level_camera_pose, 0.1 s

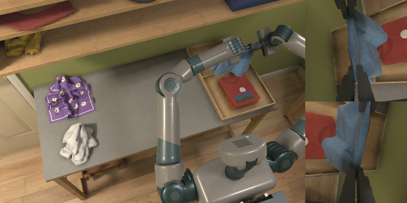R 521 1110 945, -15 88 45, -26 -48 84, 5. L 388 1109 904, 16 84 52, 27 47 -84, 7. Base. Camera 2191, -1 87 49, 100 1 0
R630777486485588545474452584005 L597777476516584552527547416007 B500500500

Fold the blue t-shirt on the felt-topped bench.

R633779491485586548474450583004 L600779480515583554527550417000
